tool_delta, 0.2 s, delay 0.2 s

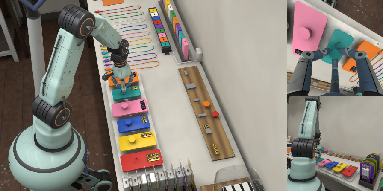R -173 1368 1390, 1 100 -1, -11 1 99, 27, tips 0 -22 146, 18 10 146, -18 10 146. Base. Camera 1458, -4 72 70, 100 6 0

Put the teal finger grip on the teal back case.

R508504506500501500485t500506497i493495496m508496497 B500500500
